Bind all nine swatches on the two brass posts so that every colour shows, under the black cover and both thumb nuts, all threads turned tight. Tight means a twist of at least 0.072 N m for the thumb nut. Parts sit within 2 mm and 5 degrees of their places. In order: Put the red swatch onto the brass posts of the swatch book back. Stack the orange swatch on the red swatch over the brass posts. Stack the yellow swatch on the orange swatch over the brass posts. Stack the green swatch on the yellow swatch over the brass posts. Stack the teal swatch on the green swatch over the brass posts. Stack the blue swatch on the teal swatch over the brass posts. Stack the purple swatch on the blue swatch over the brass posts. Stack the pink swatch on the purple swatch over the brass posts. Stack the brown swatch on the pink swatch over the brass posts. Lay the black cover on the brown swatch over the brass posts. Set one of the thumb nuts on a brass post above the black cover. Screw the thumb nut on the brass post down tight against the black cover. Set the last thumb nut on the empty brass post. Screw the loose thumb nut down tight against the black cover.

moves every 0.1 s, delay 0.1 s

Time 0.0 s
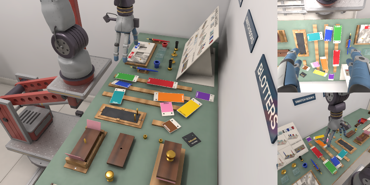C540 R487604442499600500529500596126t518426647i518574647m482574647r482426647e408501474

hold
B500497500
B500488500
B500477500
B500465499
B500455499
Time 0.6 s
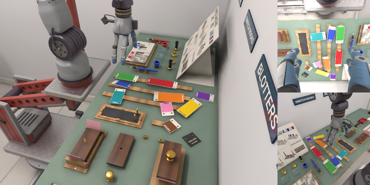C540 R485604435499600500529501596126t518426647i518574647m482574647r482426647e406501469

B500447499
B500441500
B500437500
B500435499
B500435499
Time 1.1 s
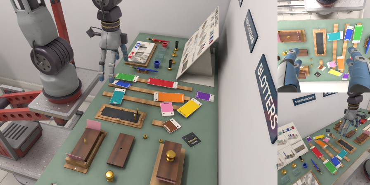C540 R476604405499600500529500596126t518426647i518574647m482574647r482426647e398501441

B500437499
B501441499
B501448499
B500456500
B500465500
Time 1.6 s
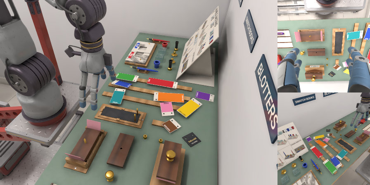C540 R467604374499600500530500595126t518426647i518574647m482574647r482426647e388501409

B500476500
B500488500
hold
hold
hold
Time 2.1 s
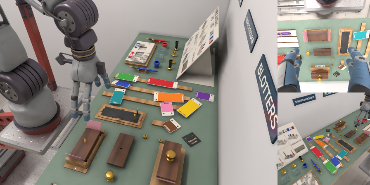C540 R465604366499600500530500595126t518426647i518574647m482574647r482426647e385501398

hold
hold
R502500502500502500500t500503500i500497500m500497500r500503500
R505500506500506500500t500507500i500493500m500493500r500507500
R512500514500515500500t500510500i500490500m500490500r500510500
R519500524500525500500t500511500i500490500m500490500r500510500
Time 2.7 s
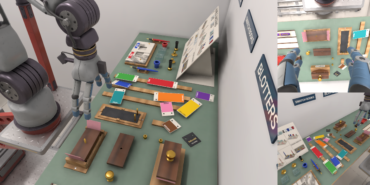C540 R466604367499600500534500594125t518430647i518570647m482570647r482430647e385501398

R527500533501534500500t500509500i500490500m500490500r500510500
R532500539501540500500t500507500i500490500m500490500r500510500
R534500542501544500500t500505500i500489500m500489500r500511500
R535500543501546499500t500505500i500489500m500489500r500511500
R537501544501546499500t500506500i500489500m500489500r500511500
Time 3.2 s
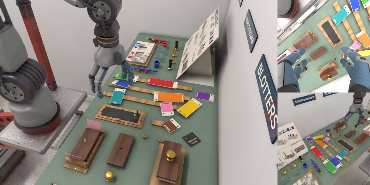C540 R480604385499600500584501555095t518444647i518554647m482554647r482446647e396500393

R538503546501547500500t500507500i500489500m500489500r500511500
R538509546501548500500t500508500i500489500m500489500r500511500
R538517546501549499500t500508500i500489500m500489500r500511500
R538528546501549499500t500509500i500488500m500488500r500512500
R539539547501549500500t500509500i500495500m500495500r500505500
